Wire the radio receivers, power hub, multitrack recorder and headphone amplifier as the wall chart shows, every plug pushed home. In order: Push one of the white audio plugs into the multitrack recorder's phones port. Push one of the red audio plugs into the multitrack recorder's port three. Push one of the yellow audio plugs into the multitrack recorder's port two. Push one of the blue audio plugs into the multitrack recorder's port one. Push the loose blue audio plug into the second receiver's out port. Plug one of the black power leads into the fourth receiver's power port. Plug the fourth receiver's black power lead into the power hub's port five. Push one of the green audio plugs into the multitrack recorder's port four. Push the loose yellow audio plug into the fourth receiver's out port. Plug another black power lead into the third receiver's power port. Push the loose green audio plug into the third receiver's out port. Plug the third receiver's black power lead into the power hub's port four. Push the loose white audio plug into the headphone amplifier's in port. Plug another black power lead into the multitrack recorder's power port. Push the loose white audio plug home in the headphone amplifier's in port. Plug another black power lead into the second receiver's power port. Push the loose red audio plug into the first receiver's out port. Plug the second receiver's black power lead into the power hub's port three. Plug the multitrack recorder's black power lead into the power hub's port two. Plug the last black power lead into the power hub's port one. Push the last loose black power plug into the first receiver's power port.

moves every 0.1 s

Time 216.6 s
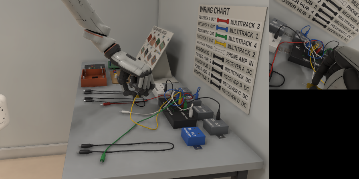C520 R500595472504600492599495485000t525553655i526579657m509564589r486561580l469559573e425464407

R513487492471497501500
R514488491470497500500
R515488489469496499500
R515488488468495498500
R519485483473493497500
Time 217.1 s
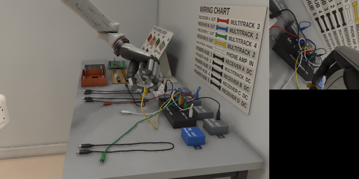C520 R508587464506580441600491497000t524553655i526578657m509564589r486561580l469559573e427488417

R523481476481491495500
R530477471490487494500i502490495
R534478471496484496500
R538482471498483498500i502489494
R545487471499481499500
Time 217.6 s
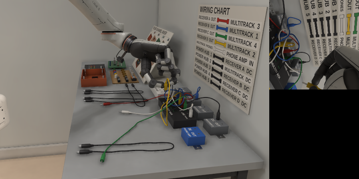C520 R524576451525567430597486520000t524553655i526578657m509564589r486561580l469559573e431475410

R551493472499481500500
R553497473499481502500
R554503475499481503500
R554508475499482504500
R549518479498485504500
